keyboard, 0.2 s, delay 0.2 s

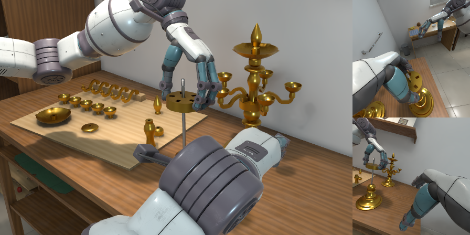R 95 387 565, 3 86 51, 65 -41 64, 119, tips 21 -14 152, 30 130 154, 6 130 155. L 8 368 893, -19 96 -23, -82 -3 58, 72, tips 20 -11 153, 34 -103 155, 9 -104 154. Base. Camera 664, -1 42 91, 100 3 0

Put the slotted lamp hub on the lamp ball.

L> f38 x15
